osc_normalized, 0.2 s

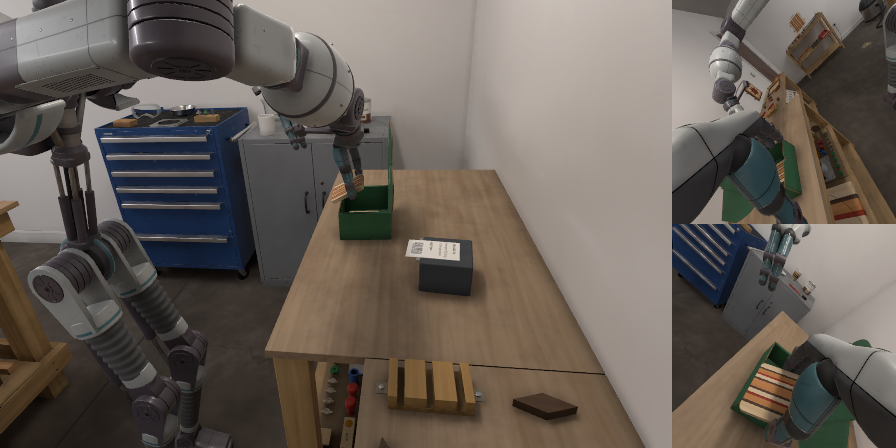R 601 173 161, 14 1 -99, -7 100 0, 85, tips 21 5 154, 30 111 155, 5 111 155. L 411 395 213, 30 -9 -95, -22 96 -16, 119, tips 21 14 152, 30 -130 153, 6 -130 154. Base. Camera 730 -835 559, -16 88 -45, 99 15 -6

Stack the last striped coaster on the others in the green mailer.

[0.059, 0.270, -0.080, -0.004, 0.086, 0.004, -0.19, 0.010, -0.001, -0.003, 0.000, 0.000, 0.000, 0.000, 0.000, 0.000, 0.000, 0.000, 0.000, 0.000, 0.000, 0.000, -1.00, 0.000, 0.000, 0.000, 0.000, 0.000, 0.000, 0.000, 0.000, 0.000, 0.000, 0.000, 0.000]
